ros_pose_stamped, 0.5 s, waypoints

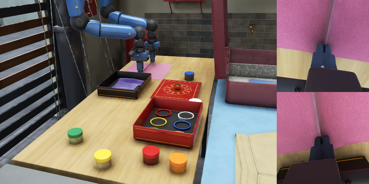R 361 -46 29, 0 0 -100, 100 0 0, 2. L 361 205 28, 0 0 -100, -100 0 0, 2. Base. Camera 846 -1422 526, -32 86 -39, 94 33 -4
right_pose: {position: {x: 0.3615, y: -0.0463, z: 0.0288}, orientation: {x: -0.706, y: -0.708, z: 0.001, w: 0.002}}
right_gripper: {position: 0.0022}
left_pose: {position: {x: 0.3613, y: 0.2051, z: 0.0284}, orientation: {x: -0.706, y: 0.708, z: -0.001, w: 0.002}}
left_gripper: {position: 0.0019}
base: {forward: 0.0000, left: 0.0000, turn_left: 0.000}

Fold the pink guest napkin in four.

right_pose: {position: {x: 0.3175, y: -0.0460, z: 0.1170}, orientation: {x: -0.706, y: -0.708, z: -0.013, w: -0.013}}
right_gripper: {position: 0.0052}
left_pose: {position: {x: 0.3173, y: 0.2054, z: 0.1177}, orientation: {x: -0.706, y: 0.708, z: -0.013, w: 0.015}}
left_gripper: {position: 0.0000}
base: {forward: 0.0000, left: 0.0001, turn_left: 0.000}
